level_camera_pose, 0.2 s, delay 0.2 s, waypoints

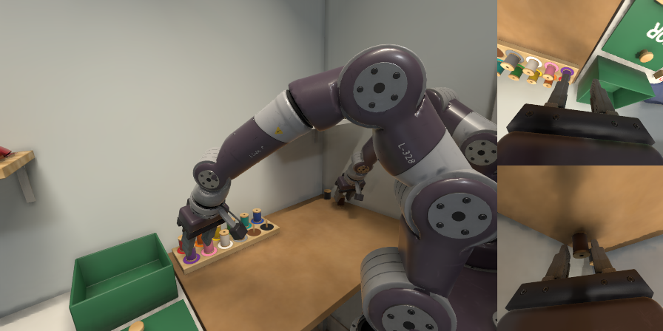R 376 406 914, -6 83 56, -99 1 -11, 41. L -141 304 473, -33 88 33, -72 -1 -70, 41. Base. Camera 1246, -2 25 97, 100 7 0
R594601479494583556401501489041 L465576368467588533428499430041 B500500500

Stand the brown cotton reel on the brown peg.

R594604481494583556401501489041 L465576368467588533428499431041
